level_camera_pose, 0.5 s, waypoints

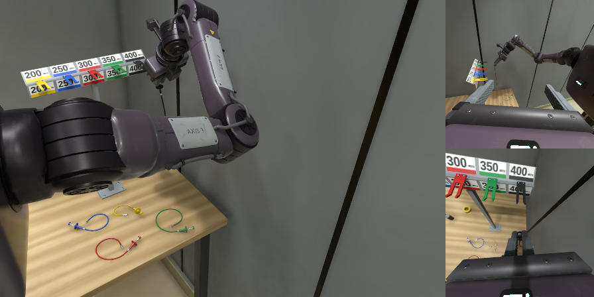R -159 434 960, -31 77 56, 73 -19 66, 9. L -620 262 603, 95 18 27, 28 -3 -96, 110. Base. Camera 875, 3 57 82, 100 -5 0
R460609490469577556573481566009 L345566401595518527528497404110 B500500500

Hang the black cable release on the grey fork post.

R455596496467571563589500546000
